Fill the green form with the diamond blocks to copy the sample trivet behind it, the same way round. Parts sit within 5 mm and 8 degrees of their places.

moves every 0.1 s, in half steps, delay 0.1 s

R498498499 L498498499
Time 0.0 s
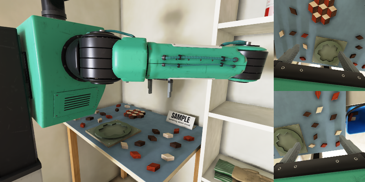C512 R528546441501600499572499431110e575501362 L470538517500600500573500431110e387522533

R498494499 L500494497
R498486499e499488502 L500484497e503488500
R500472497e500474500 L500472497e503474500
R498460496e500462500 L497460497e503462500
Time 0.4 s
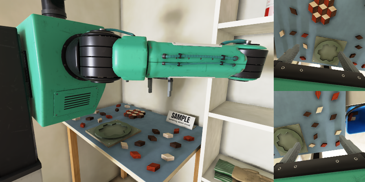C512 R528543441500600499572499431110e575498362 L471535517500600500573500431110e387519533

R498450496e500458503 L497450497e504456501
R498448499e500456503 L498446499e506454500
R498450499e500456503 L500450497e506456500
R498452499e500456503 L500452497e503456500
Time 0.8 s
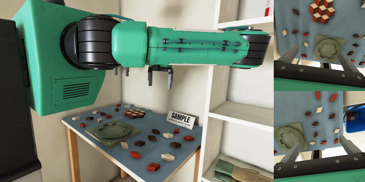C512 R528533440500600499572499431110e575489362 L470524517500600500573500431110e388509533

R498452499e500456503 L498454499e503456500
R498454499e500458503 L497454497e503456500
R498456499e499458502 L497456497e503458500
R498456499e499460502 L498456499e503458500
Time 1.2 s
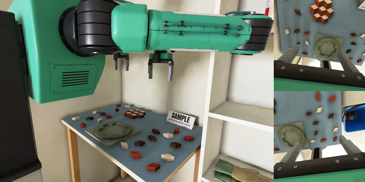C512 R528523441500600499572499431110e575479362 L470515517500600500573500431110e388500533

R500458497e499460502 L498458499e503458500
R498456496e499460502 L500456497e503458500
R497456497e499458502 L498454496e503458500
R498456499e500456503 L498454496e503458500
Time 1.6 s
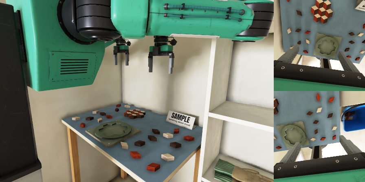C512 R528514440500600499572499431110e575470362 L470506517500600500573500431110e388491533

R498458499e499460502 L498458499e503460500
R500464497e500464500 L498464499e501462498
R500476497e500472500 L498476499e498470499
hold
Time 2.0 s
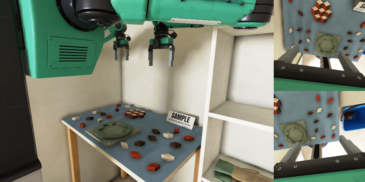C512 R528507441500600499572499431110e575462362 L470499517500600500573500431110e387483533

R497496497
hold
hold
hold
